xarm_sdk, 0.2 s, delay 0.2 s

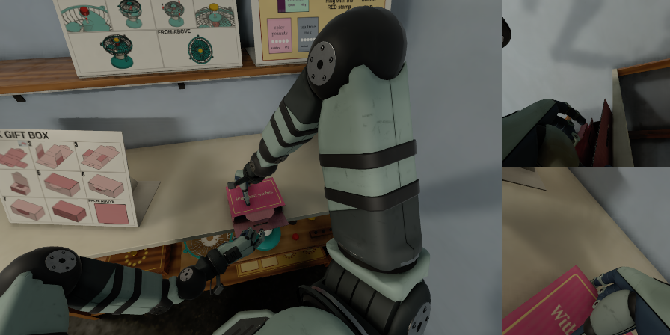R 452 -228 831, -13 19 -97, 97 -17 -17, 65, tips 11 -15 100, 12 89 104, 5 37 62, -9 33 55. L 330 -186 799, 53 -74 -42, 52 67 -53, 42, tips 14 -2 99, 13 -76 99, 6 -37 62, -8 -34 55. Base. Head -34 46. Camera 121 -45 1344, 58 -39 -72, -56 -83 0
right.set_servo_cartesian([452.1, -228.5, 831.2, -170.4, -9.2, 78.6])
right.set_gripper_position(690)
right.move_thumb(11.5, -15.3, 100.1)
right.move_index(12.3, 88.8, 103.8)
right.move_middle(5.4, 36.7, 62.0)
right.move_ring(-8.5, 33.5, 55.0)
left.set_servo_cartesian([330.1, -186.2, 799.0, -128.5, 47.7, -174.6])
left.set_gripper_position(442)
left.move_thumb(14.2, -1.8, 98.6)
left.move_index(12.9, -76.1, 99.5)
left.move_middle(5.5, -36.5, 62.0)
left.move_ring(-8.4, -33.9, 55.3)
base.move(0.0, 0.0, 0.0)
head.move(-33.9, 45.8)

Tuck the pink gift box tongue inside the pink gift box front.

right.set_servo_cartesian([451.2, -228.7, 829.2, -170.7, -9.0, 78.6])
right.set_gripper_position(685)
right.move_thumb(12.5, -15.2, 100.1)
right.move_index(12.3, 88.9, 104.1)
right.move_middle(5.4, 36.7, 61.7)
right.move_ring(-8.5, 33.8, 54.6)
left.set_servo_cartesian([353.1, -195.5, 834.4, -126.6, 47.4, -173.1])
left.set_gripper_position(440)
left.move_thumb(12.0, -2.3, 98.4)
left.move_index(12.8, -76.8, 100.1)
left.move_middle(5.5, -36.6, 61.8)
left.move_ring(-8.4, -34.0, 54.6)
base.move(0.0, -0.2, 0.0)
